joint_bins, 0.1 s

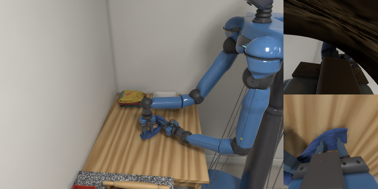R joints -19 28 69 0 -97 -95, 572 -48 17, 0 0 -100, 92 40 0, 39. L joints -34 -6 83 149 -16 42, 494 -107 73, 74 -68 1, 66 72 -20, 7. Torso joints 658. Base. Camera 422 1095 937, 13 -87 -48, -99 -13 -5

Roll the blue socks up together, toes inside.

128 128 128 128 128 129 105 128 128 128 128 128 128 16 128 128 128 128
